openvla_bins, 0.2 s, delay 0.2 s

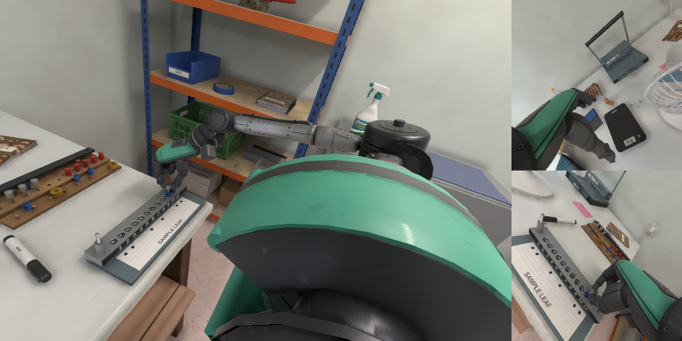R -220 35 602, -26 80 54, -96 -21 -17, 1, tips 15 36 124, 16 59 125, 6 45 64, -10 42 57, -22 41 52. L -481 98 -160, -22 81 55, 93 35 -15, 96, tips 15 12 123, 21 -106 124, 4 -106 125, -13 -107 122, -28 -104 102. Base. Head -72 30. Camera 1227, 21 -81 -55

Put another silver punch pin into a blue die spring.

128 128 128 128 128 128 0 128 128 128 128 128 128 128 128 128 128 128 128 128 128 128 128 128 128 128 128 128 255 128 128 128 128 128 128 128 128 128 128 128 128 128 128 128 128 128 128 128 128
